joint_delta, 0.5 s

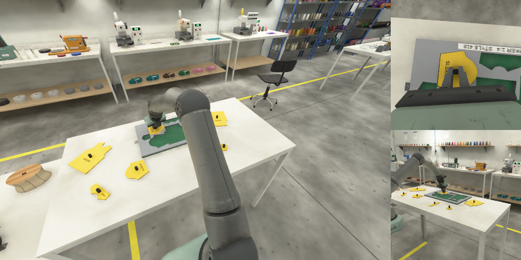R joints 7 47 17 78 -17 31 4, 756 48 30, 44 7 -90, 17 -98 0, 13. Torso joints 472. Base. Camera 9 115 631, 68 -31 -66, -41 -91 0

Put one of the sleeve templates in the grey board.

R500500500500500500500518
